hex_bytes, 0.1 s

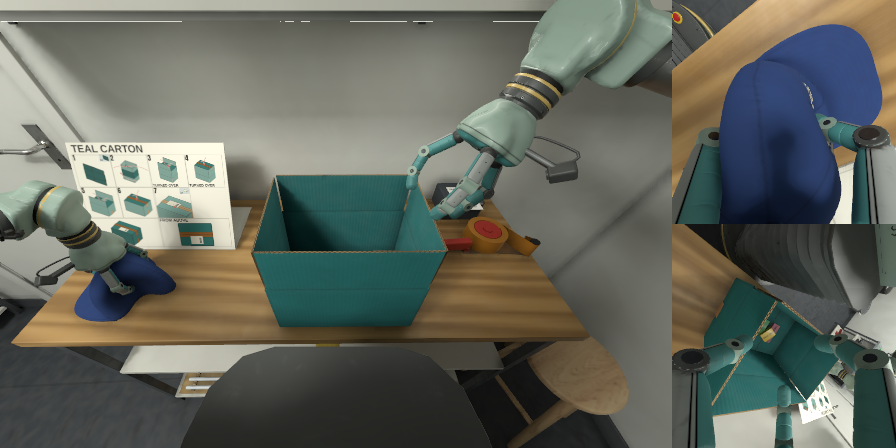R 156 239 291, -50 84 -19, -85 -52 -8, 79, tips 0 -48 146, 41 23 146, -41 24 146. L -512 520 329, 0 100 0, -100 0 0, 48, tips 0 40 146, 24 -14 145, -24 -14 145. Base. Head 0 45. Camera 1365, 0 71 71, 100 0 0

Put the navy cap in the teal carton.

7DD7947DF75C8189186D380080080080C8078007ED80B8008027FC7FD800800800AD08008008008107F7807800800800800800800800800
